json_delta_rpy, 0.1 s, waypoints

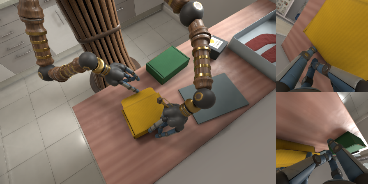R 531 32 866, 21 57 -79, -11 82 56, 0, tips 0 26 161, 32 5 190, -1 34 190, -57 -8 192. L 818 37 839, -9 -67 -74, -100 8 5, 0, tips 0 -28 161, 32 -3 189, -1 -36 190, -34 -1 190. Base. Camera 960 -72 1575, -44 14 -89, 43 90 -8

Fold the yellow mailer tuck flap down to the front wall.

{"right": {"position": {"x": -2.8, "y": 5.2, "z": 4.8}, "rotation": {"roll": -0.1, "pitch": 0.0, "yaw": 0.0}, "thumb": {"thumb_x": 0.0, "thumb_y": 0.6, "thumb_z": -0.8}, "index": {"index_x": -0.4, "index_y": 0.7, "index_z": 0.0}, "middle": {"middle_x": 0.0, "middle_y": -1.2, "middle_z": 0.3}, "ring": {"ring_x": 15.6, "ring_y": 11.3, "ring_z": -1.0}}, "left": {"position": {"x": -0.5, "y": 0.1, "z": -0.8}, "rotation": {"roll": -0.1, "pitch": 0.1, "yaw": -0.1}, "thumb": {"thumb_x": 0.0, "thumb_y": -1.8, "thumb_z": -1.7}, "index": {"index_x": 0.3, "index_y": -1.4, "index_z": 0.0}, "middle": {"middle_x": 0.0, "middle_y": 2.3, "middle_z": -0.4}, "ring": {"ring_x": 4.0, "ring_y": 1.0, "ring_z": -1.0}}, "base": {"forward": 0.3, "left": 0.4, "turn_left": 0.0}}
